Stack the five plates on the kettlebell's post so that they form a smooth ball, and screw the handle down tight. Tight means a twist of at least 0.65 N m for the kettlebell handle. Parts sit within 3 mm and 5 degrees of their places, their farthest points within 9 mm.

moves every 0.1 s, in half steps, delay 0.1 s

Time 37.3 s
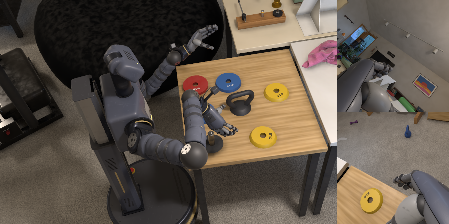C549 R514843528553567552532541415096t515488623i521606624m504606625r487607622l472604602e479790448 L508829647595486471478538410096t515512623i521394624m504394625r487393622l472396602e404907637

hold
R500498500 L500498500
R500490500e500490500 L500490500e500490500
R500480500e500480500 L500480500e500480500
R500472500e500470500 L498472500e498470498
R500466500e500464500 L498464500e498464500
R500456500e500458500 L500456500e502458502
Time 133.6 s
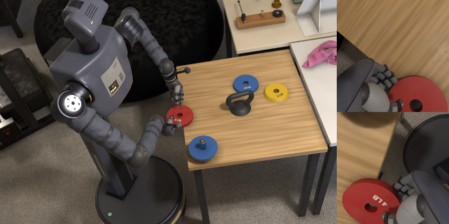C549 R447903579525537589494593463034t515522624i520571626m503571626r488572621l473574609e420827478 L455896607500575434481435427034t515478624i521429625m504429626r487428621l473426609e407802671

L477528521470450510500e462490496
L484536510472454512500e479506493
L498536488478466513500
Ri500491498 L509530469484480512500
L510518463491490509500
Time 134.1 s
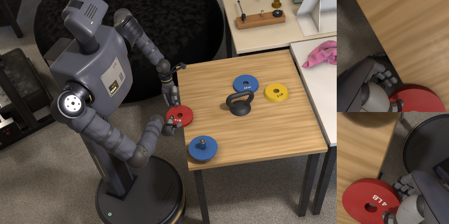C549 R447903579525537589494593463034t515522624i521571625m504571625r488572621l473574609e420827478 L452904608522558421515418444034t515478624i521429625m504429626r487428621l473426609e399801670

L507504469497496508500
Ri500491498 L503490480499500506500
R498496500 L499482492499502504500
R490496498m500496498 L492484499
R482496497 L484490500
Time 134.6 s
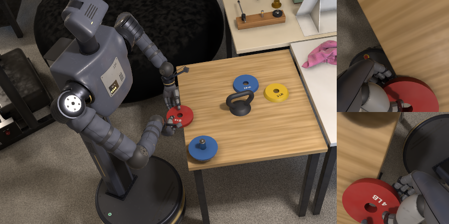C549 R447902579525537589494593463034t515522624i521571625m504570625r488572621l473574609e420827478 L454903602521556420521418447035t515478624i521428626m504428626r487426622l473426609e401806668

R478498497 L478494499
R478498497 L478496497m500501499r500503499
R482504497i500492498m500497499 L484496498
R492510499m500498499 Li500502500r500504499
R498516498 Li500503499r500505499
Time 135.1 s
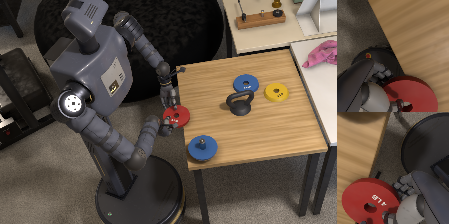C549 R442903579525537589494593463033t515522624i521570625m504570624r488572621l473574609e417828476 L449903602521556420521418447036t515478624i521427626m504427626r487425622l473426609e398804668

R500518498i500494499m500499500 Lm500503499
R513512496492496501500i500497499m500502501 Li499504499r501507499
R528504492484492500500i500502500m500503501e527480518 Lr501508498
R548496489476488498500i500506501m500503501e554458531 Lm501504499r501509498
R558494489472484500500i500507502e582428547 Li500503500r500510498
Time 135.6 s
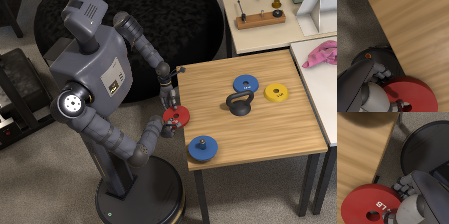C549 R446906578522544587496590456031t515522624i521565624m504570625r488572621l473574609e420827479 L449903602521556420520417448035t515478624i521428625m504427626r488424622l473426609e398804668

R548486491476486498500e572430542 Li500503500m501505499r500511498
R525480494e541454521 Lr500512497
R505476497496498499500e516480500 L496490499504500490500
R498472498498500498500e504494490 L492482497505500479500i500501500m499504499r501512497
R498470500m500499500e500498488 L490472498505500479500
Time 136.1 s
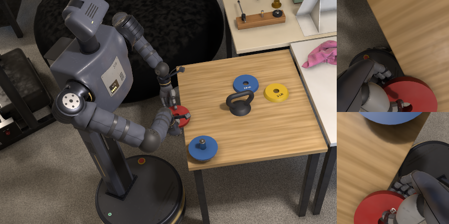C549 R455902577516555582501583444037t515522624i521575626m504573626r488573621l473574609e434814486 L450902602524556420516417447034t515478624i521429626m505429625r487429621l473426609e396804668

R498468500500500498500i499494499e500496486 L492468499505498483500
R500478500i499491498m500497499r500499500 L496478501504498490500i501505499m500502499r500505498
R500490498i499489498m500496499 Lr500502499
Ri500488498 Li501507499m500501499r500501500
Ri500487498 Li500507498r501500500
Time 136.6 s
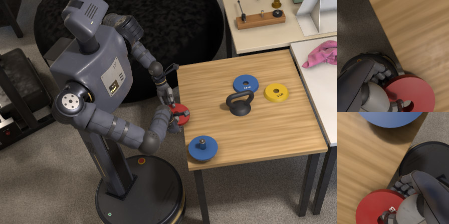C549 R455898577516555582501583444038t515522624i521577626m504573626r488572621l473574609e433814484 L449898602530555422508417445035t515478624i521426626m504430625r488433620l473426609e386803665

Ri500487498m500496499 Li500508498m500501499r500499500
Ri500487497 Lm500501499
Ri500487497 Lr499500500
Rm501497499 Li499508499r500501500
Ri500489498 Lm501501500r500501500
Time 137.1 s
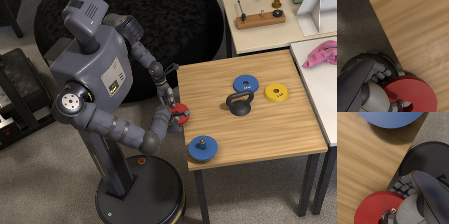C549 R455898577516555582501583444035t515522624i521572625m504571625r488572621l473574609e433814484 L449898602530555422508417445035t515478624i522427625m504429625r487429621l473426609e386803665

hold
hold
Lm500502500r501502499
Rr500499500 Li499508498
R498494498 L498494498
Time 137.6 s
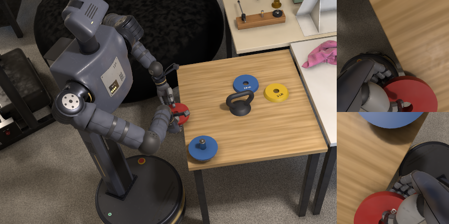C549 R455898577516555582501583444034t515522624i522571625m504571625r488572622l473574609e433814484 L449898602530555422508417445035t515478624i521428626m504428625r487428622l473426609e386803665

R501490492e498500490 L501490492500502498500i500509498m500503499
R504482484500504498500i499490499e495500479 L508482485500504498500
R506472473500506500500i499491499r500498500e493498469 L516474474502508500500r500503499
R512464461500508500500m499498500e491494456 L524464463502510502500r500504499
R520454450500512500500i499491498e496484447 L532452452500512502500
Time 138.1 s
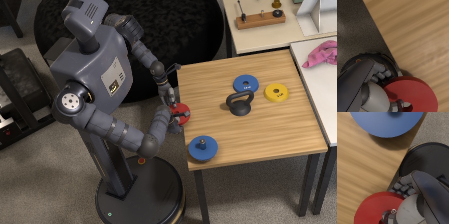C549 R456894572519555581500583444034t515522624i521570626m504571625r487573622l473574609e432814480 L451894598527555421505417444034t515478624i521429625m504429625r488427621l473426609e387803665

R523446441500514500500e507462444 L539444443500514500500
R524438435500516500500r500498499 L542438436500516500500r500504500
R525436433500516500500m500499499 L545438434500516500500e573532499
R525438433500518502500i500492498r500498499 L545438432500518500500m499502500
R527444431500518502500m501499499 L548442428500520500500
